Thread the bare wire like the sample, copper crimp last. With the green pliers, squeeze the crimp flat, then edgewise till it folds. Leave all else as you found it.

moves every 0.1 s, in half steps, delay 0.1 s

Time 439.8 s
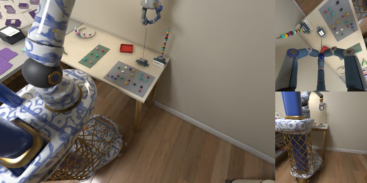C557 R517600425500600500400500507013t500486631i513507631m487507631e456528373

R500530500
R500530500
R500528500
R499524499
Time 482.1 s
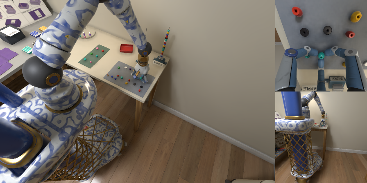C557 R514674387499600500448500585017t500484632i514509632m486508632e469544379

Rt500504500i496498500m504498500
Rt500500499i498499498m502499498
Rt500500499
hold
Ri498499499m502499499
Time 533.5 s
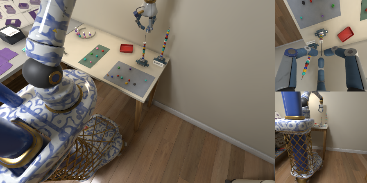C557 R517609425500600500475500597020t500482632i515509632m485509632e455529375

R499462490500498500500
R493464470500494500500
R485480450500490500500
R475508438499488501500
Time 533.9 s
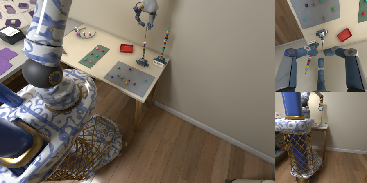C557 R516602421500600501472499596020t500481633i515509632m484509632e454526372

R467536435497486500500
R461562443499480499500
R455578452500474500500
R455586460499474501500
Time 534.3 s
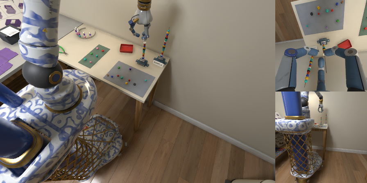C557 R508614406500600501457500590020t500481633i515509632m484509632e448518362

R456590464499474501500
R455590466500476500500e497502508
R456590467500478500500e501506513
R455592469499478499500
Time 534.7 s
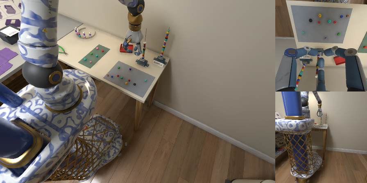C557 R498634398500600500441500581020t500481633i516509632m484509632e448518363

R456592467500478500500
R455590469500480500500
R458588469500480500500
R459582470500480500500
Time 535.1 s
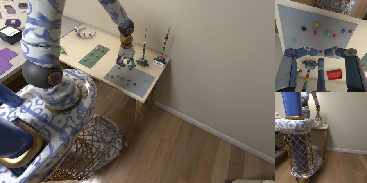C557 R488654391500600500429500570020t500481633i516509632m484509632e453522367

R465570476500482500500
R475552483500488500500
R483534489500492500500
R493514493
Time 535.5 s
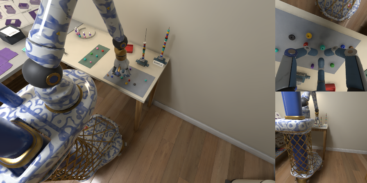C557 R482667387500600500422500562020t500481633i516509632m484509632e459528370

hold
hold
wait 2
R499510501
R499520501
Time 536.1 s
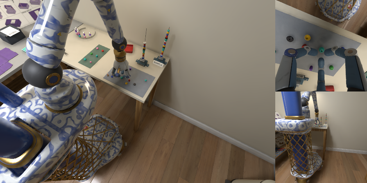C557 R482667387500600500422500562020t500481633i516509632m484509632e460528371

R499524501
R500526500
R500522500
R500516500
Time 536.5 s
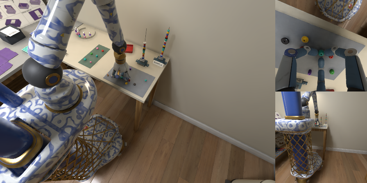C557 R482673387500600500422500562020t500481633i516509632m484509632e463532373

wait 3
R500502500
R500504500
R500504500
Ri501501501m499500501
hold
hold
Rt500505501i496498501m504498501
R500502500
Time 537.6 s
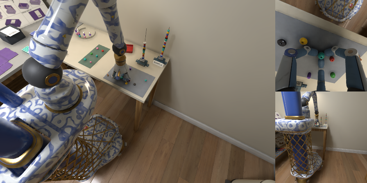C557 R482674387500600500422500562020t500482632i515509632m484509632e464533373

hold
Rt500500499i499500499m501499499
Rt500501498i497498498m503498498
hold
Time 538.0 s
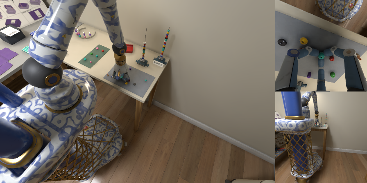C557 R482674387500600500422500562015t500485633i514508633m486508633e464533373

hold
Rt500502499i497498498m503498498
R500498500t500504498i494497496m506497496
R500482500t500505497i493496495m507496495
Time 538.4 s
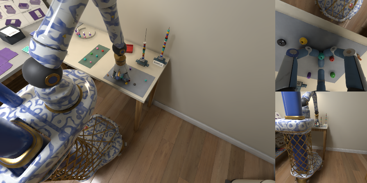C557 R482674387500600500422500562014t500485632i513507632m487508632e464533373

R501462501i493496496
R507440507m507496496
R515424516e449456480
R527418527
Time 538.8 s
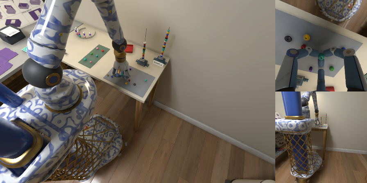C557 R483666388500600500422500562013t500486632i513507632m487507631e459528370

R535416538
R541416541
R539418540
R541418541
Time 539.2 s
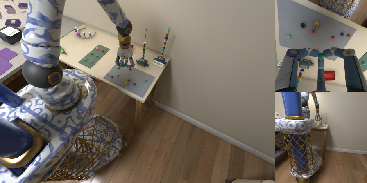C557 R491646396500600500422500562013t500486632i513507632m487507632e449519365

R541418541
R541418541
R541418541
R541420541
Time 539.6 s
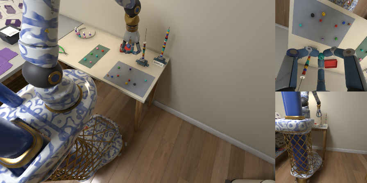C557 R499627405500600500422500562013t500486632i513507632m487507632e448518363

R539422543
R542422546e510514518
R545426546
R543436547
